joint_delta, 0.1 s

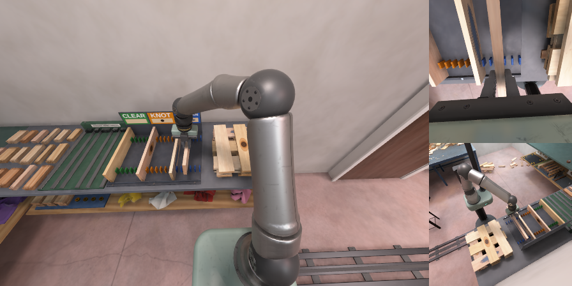R joints -5 31 32 99 -15 53 43, 490 272 189, -1 7 -100, 0 -100 -7, 15. Torso joints 579. Base. Camera 11 148 738, 67 -2 -74, -3 -100 0

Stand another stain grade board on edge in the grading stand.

R447545488441486504534485 B500500500
